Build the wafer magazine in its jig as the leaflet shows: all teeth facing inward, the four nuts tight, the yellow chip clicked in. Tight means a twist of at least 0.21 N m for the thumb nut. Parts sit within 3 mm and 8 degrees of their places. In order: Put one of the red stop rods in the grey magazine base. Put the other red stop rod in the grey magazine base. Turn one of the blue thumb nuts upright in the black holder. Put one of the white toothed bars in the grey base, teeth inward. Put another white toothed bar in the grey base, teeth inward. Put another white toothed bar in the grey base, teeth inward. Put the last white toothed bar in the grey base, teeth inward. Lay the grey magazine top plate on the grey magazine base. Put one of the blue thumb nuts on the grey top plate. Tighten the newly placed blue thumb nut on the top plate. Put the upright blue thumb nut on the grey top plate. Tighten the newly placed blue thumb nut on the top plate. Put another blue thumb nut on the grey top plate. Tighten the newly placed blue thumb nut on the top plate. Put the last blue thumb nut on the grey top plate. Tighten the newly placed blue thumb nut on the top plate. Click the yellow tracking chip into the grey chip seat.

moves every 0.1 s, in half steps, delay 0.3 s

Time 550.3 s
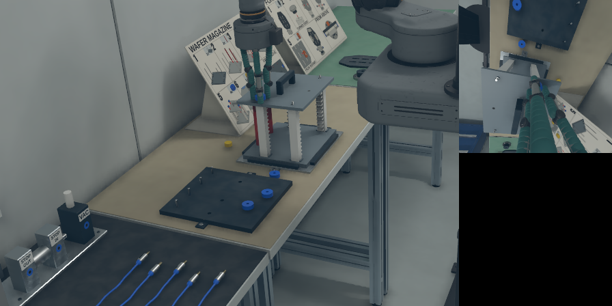C527 R502667657501600500412501453025e531543645

R500500500500606500500
R500500500500618500500
R500500500500620500500
R500500500502618501500
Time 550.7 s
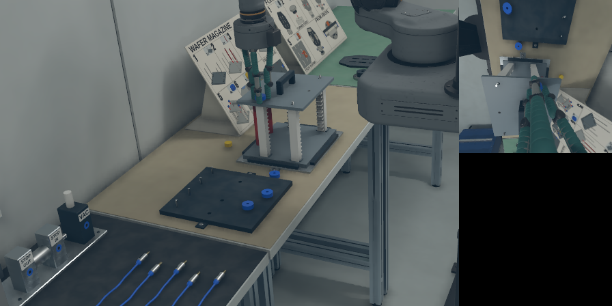C527 R502667657501600500403501477025e530543645

R500500500502616501500
R500500500500618500500
R502500501500620500500e501500503
R502500501500618500500
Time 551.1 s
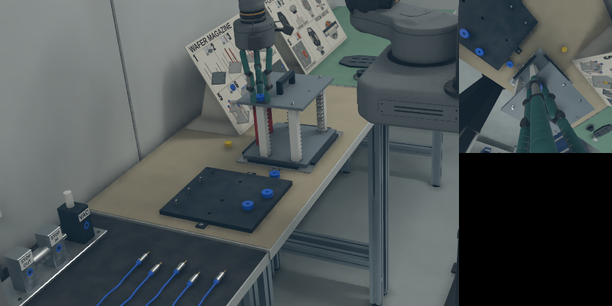C527 R502667657501600500421501561025e529543644

R502500501500618500500
R502500501500618500500
R502500501502620501500
R502500501502620501500
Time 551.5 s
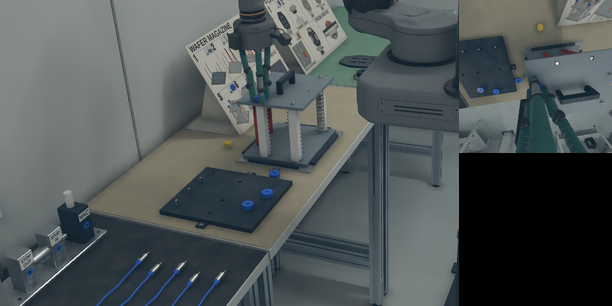C527 R502667657501600500498500600025e528542644

R502500501500618500500
R502500501500616500500
R503500499500618500500
R503500499500620500500
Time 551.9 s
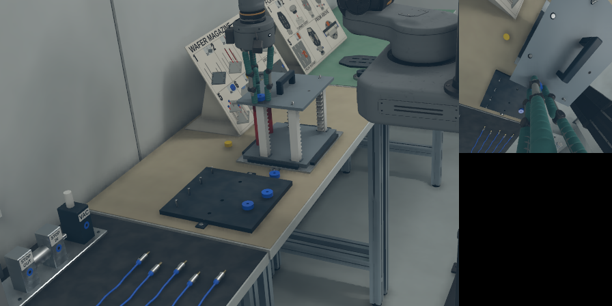C527 R502667657500600500577500563025e527542643

R503500499500618500500
R503500499501616498500
R503500499501618498500
R503500499501620498500
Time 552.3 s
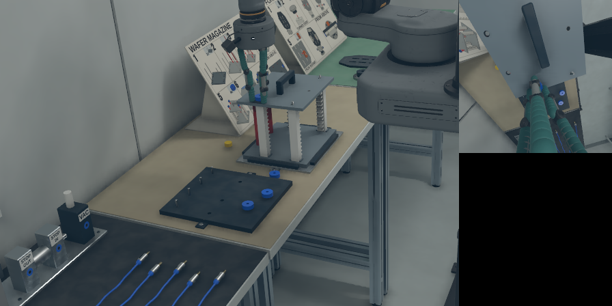C527 R502667657500600499598500480025e525541642

R503500499501620498500
R503500499501618498500
R503500499501592498510
R503500499501546498500
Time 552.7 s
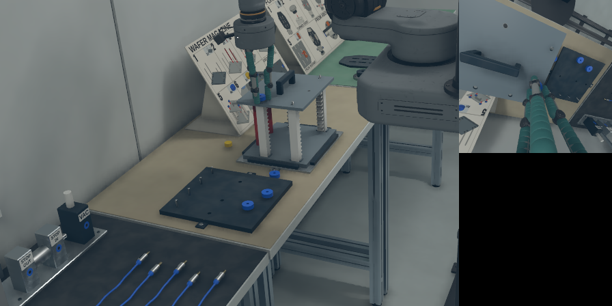C527 R502667658500600499546499411025e524541641

R501500498
hold
R498500499500472500500
R500500500500424500500
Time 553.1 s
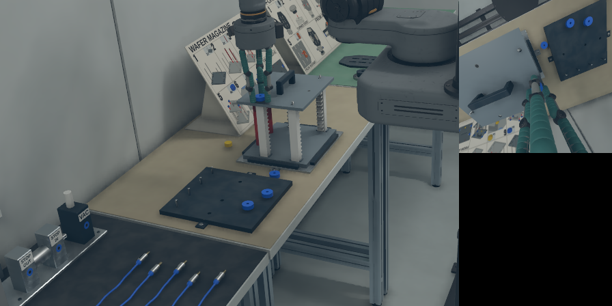C527 R503667657500600500483500401031e523541639

R502500501500392500500
R499500502500384500500
R499500502500384500500
R500500500498382499500
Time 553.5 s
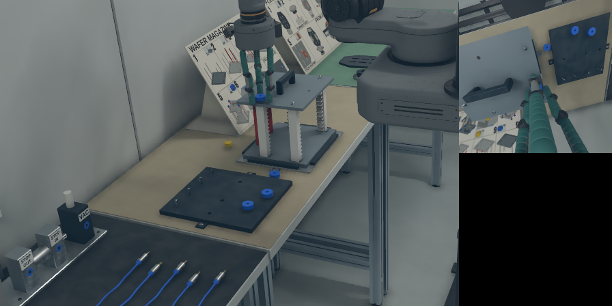C527 R502667657501600500510500400035e523541639

R500500500498382499500
R499500502497380501500
R500500500499382502500
R500500500499382502500
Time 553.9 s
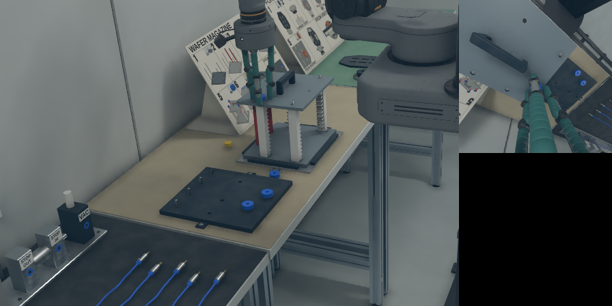C527 R503667657501600500583499444035e524541641

R500500500498382499500
R500500500498382499500
R500500500500382500500
R500500500500382500500
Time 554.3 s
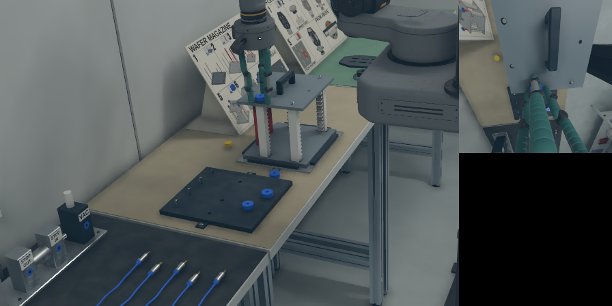C527 R503667657500600500595500530035e525541642

R500500500498382499500
R500500500498382499500
R500500500500382500500
R500500500500384500500
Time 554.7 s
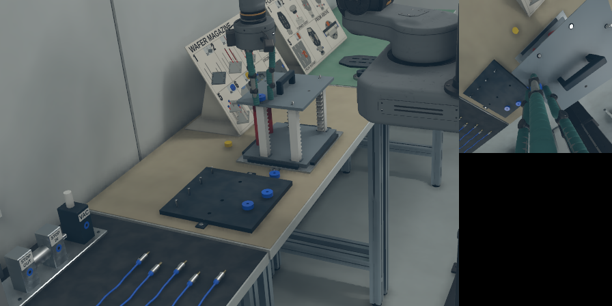C527 R503667657501600500536499593035e527542643

R500500500498382499500
R500500500498382499500
R500500500498382499500
R500500500500382500500
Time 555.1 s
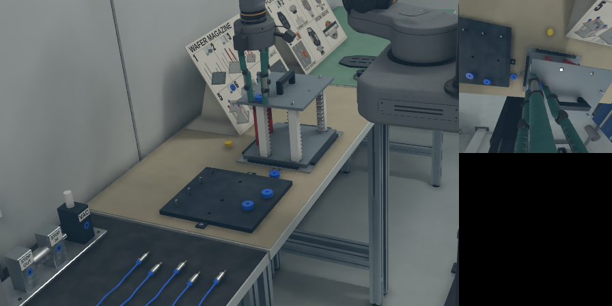C527 R503667657500600501450500587035e528542644

R500500500500408500500
R500500500500456500500
hold
hold
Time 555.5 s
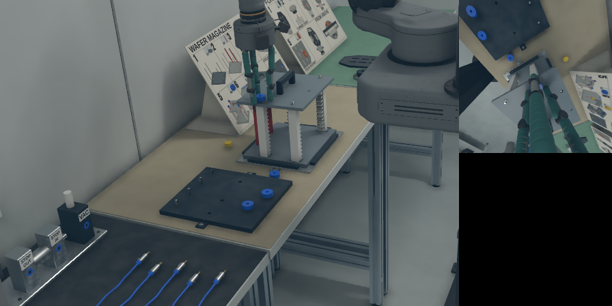C527 R503667658501600500401501515035e530543645

hold
R501500498500500500465
hold
hold
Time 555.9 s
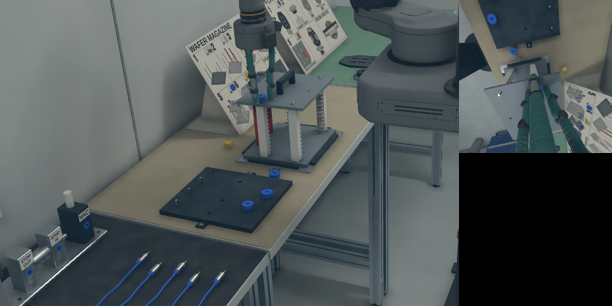C527 R502667658501600500400501496035e530543645

hold
R500500500
hold
hold
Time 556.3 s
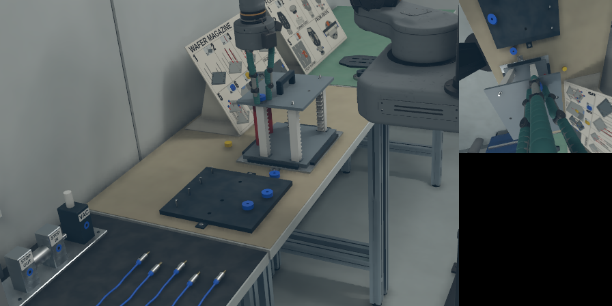C527 R502667657501600500400501496026e530543645

hold
R500500500500526500500
R500500500500574500500
R500500500500606500500
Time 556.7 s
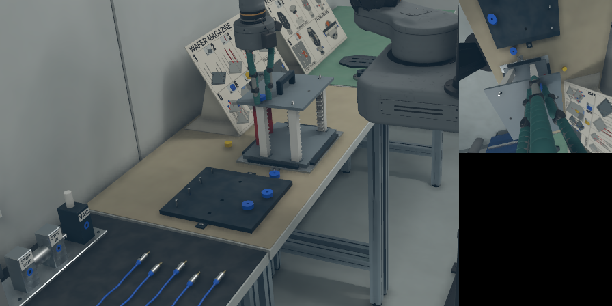C527 R502667657501600500400501496025e530543645

R500500500500616500500
R500500500500614500500
R500500500500616500500
R500500500502618501500
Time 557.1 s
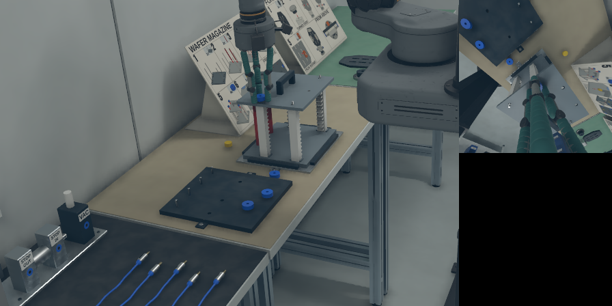C527 R502667657501600500414501551025e529543644

R500500500502616501500
R500500500500616500500
R502500501500616500500e500500500
R502500501500616500500
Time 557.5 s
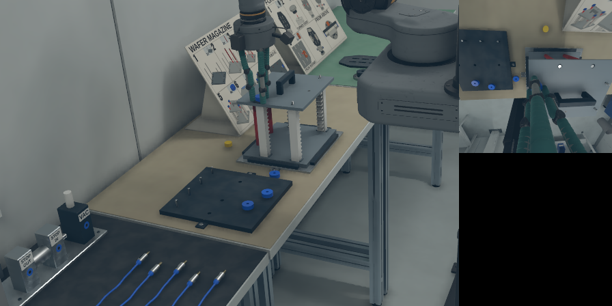C527 R502668657501600500484500599025e528542644

R502500501500616500500
R502500501502616501500
R502500501502616501500
R502500501500616500500
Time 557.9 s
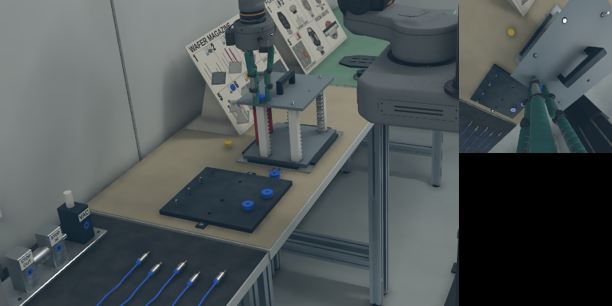C527 R502668657501600500565500576025e527542643

R502500501500616500500
R502500501500610500500
R503500499500600500500
R503500499500588500500
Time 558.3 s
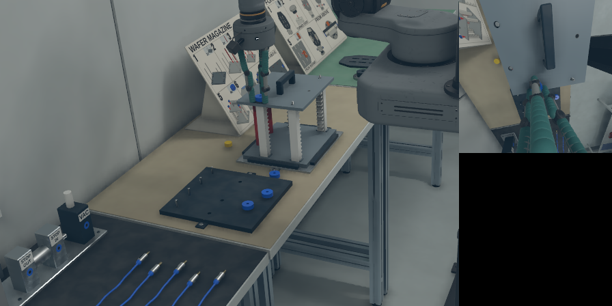C527 R502668657500600500600500498025e525542642

R503500499500576500500
R503500499500564500500
R503500499500550500500
R503500499500532500500
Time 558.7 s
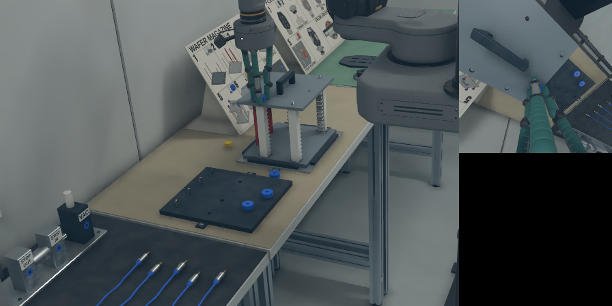C527 R502668657500600499574500432025e524541641

hold
R503500499501504498500
hold
hold
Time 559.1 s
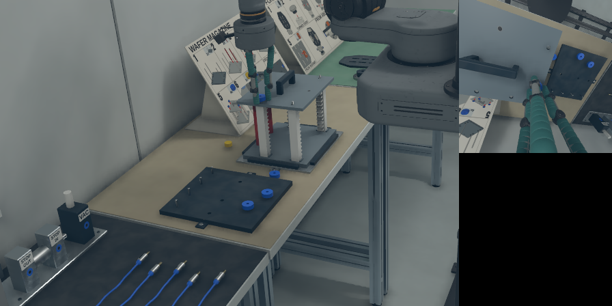C527 R502668657500600500548500413025e524541640

hold
R503500499500524500500
R503500499500548500500
R503500499500552500500
R503500499500546500500
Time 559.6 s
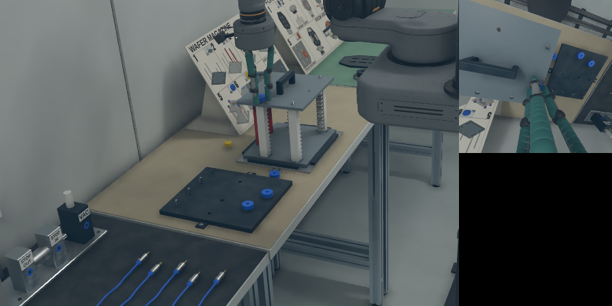C527 R502668657500600500548500412025e523541640

R503500499500536500500
R503500499500528500500
R503500499500518500500
hold
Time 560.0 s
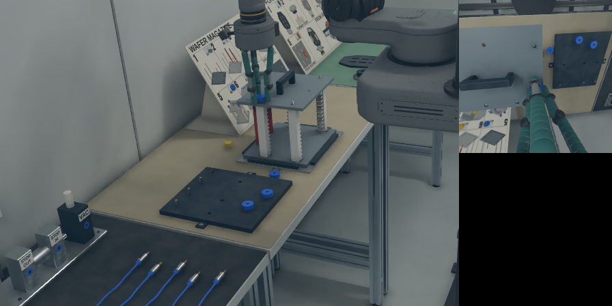C527 R502668657500600500516500401025e523541639

hold
R503500499499502497515
hold
R503500499500500500500
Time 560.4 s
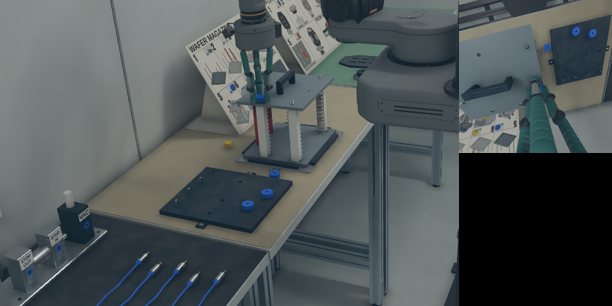C527 R502668658500600500503500400025e523541639

hold
hold
hold
hold
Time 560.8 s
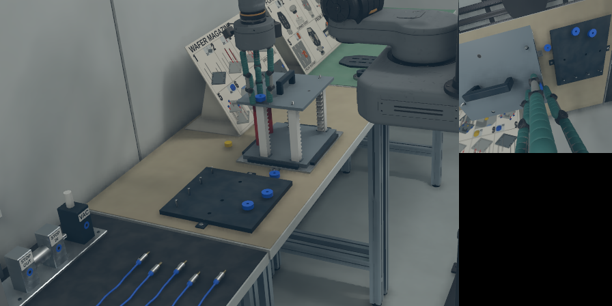C527 R503668657501600500501500400039e523542639

hold
hold
R500486500
R499472497500496500500
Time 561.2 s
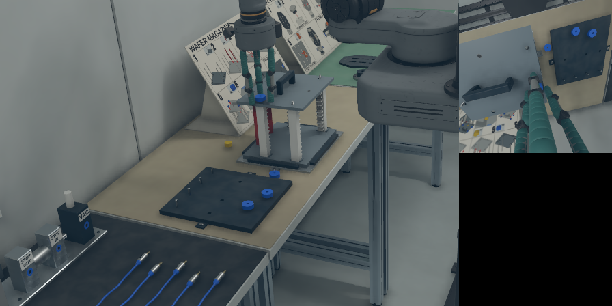C527 R503668657500600500502500400040e523542639

R498462492500476500500
R497464482500454500500
R494474468498442499500
R491488454498438499503
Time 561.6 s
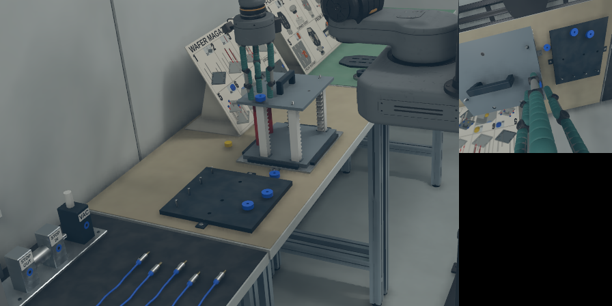C527 R502664657500600500506500400040e525540637

R486502444500436500500
R486512436500436500500
R487518430498436499500
R487522428498436499500
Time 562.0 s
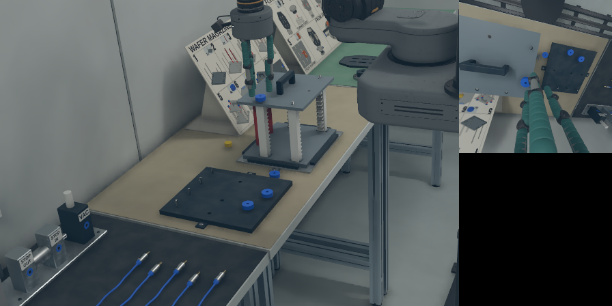C527 R501659649500600500548500412042e528536631

R485524427500436500500
R485522427500438500503
R485522427497438501500
R485524427497436501503
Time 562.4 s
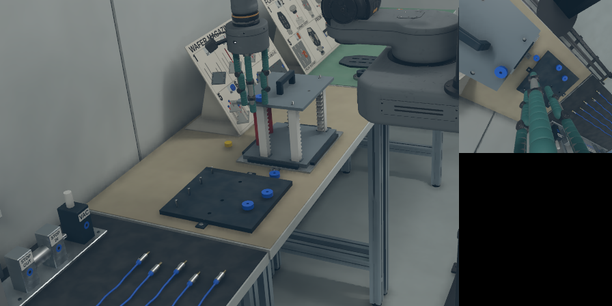C527 R498663634501600500584500445043e522536624

R484524428500436500500
R485524427500436500500
R486524429497436501500
R487528435497436501500
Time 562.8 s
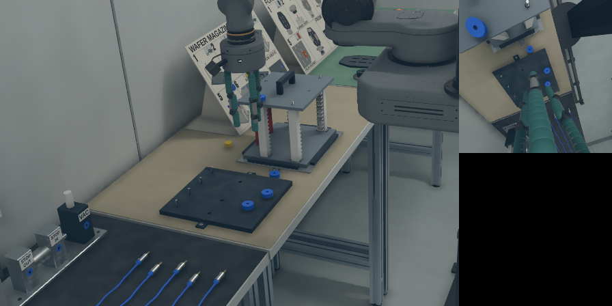C527 R495668618501600500600499491047e515538615

R489534443500436500503
R490540449500436500500e468534465
R492546457497438501500e472544477
R493554470497438501500
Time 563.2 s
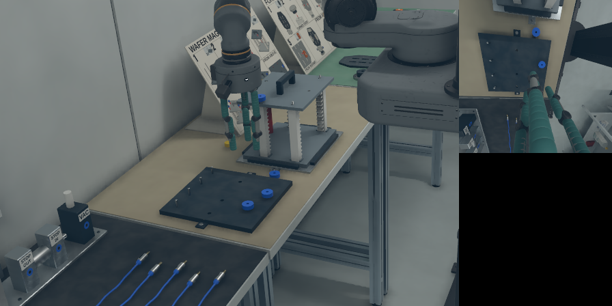C527 R492674604501600500592499539048e507542604

R497560479499436502500
R496564483499438502500
R498568492500440500500
R500562500500446500500
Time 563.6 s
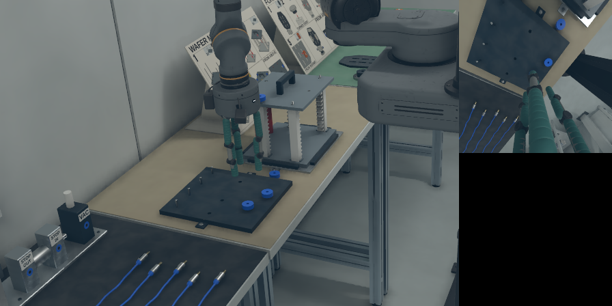C527 R490685595501600500563499577050e499552597

R502548501499460502500e492548502
R500530500499476502500e502530504
R500514500
hold
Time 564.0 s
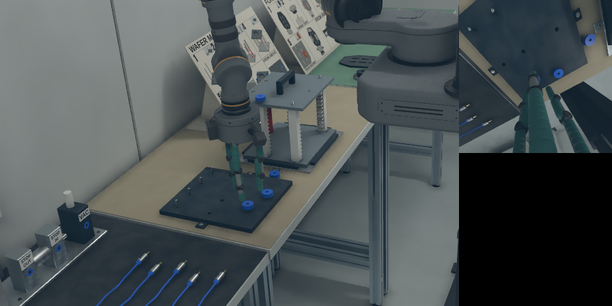C527 R490699594501600500526499597050e492565594

R500500500500500500500
hold
hold
R501512503500500500497
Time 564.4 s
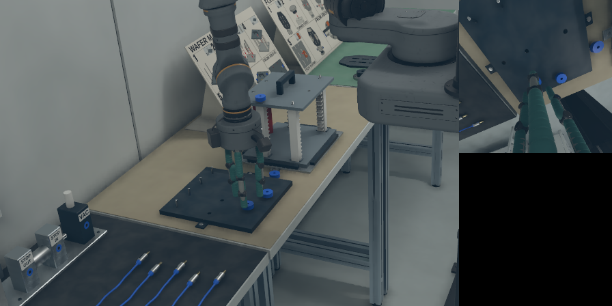C527 R490702594501600500519500598050e492569595

R501524503500500500488
R499530502
R498526499
R500516500
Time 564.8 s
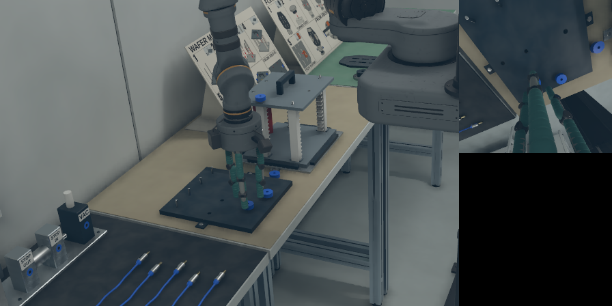C527 R490704594501600500519500598048e492570595

hold
R500500500
R500500500500500500462
hold
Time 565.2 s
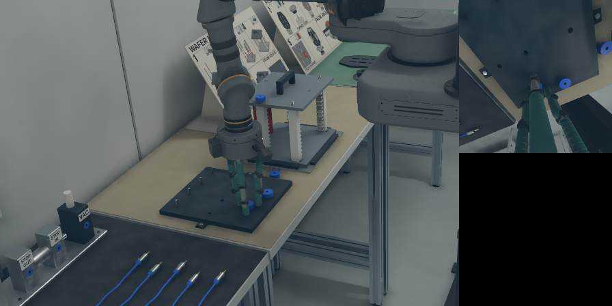C527 R490708594501600500519500598038e490575594

hold
hold
hold
hold
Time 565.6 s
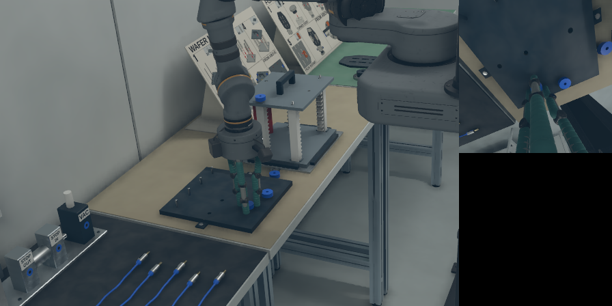C527 R490708594501600500519500598026e490575594

hold
hold
hold
hold
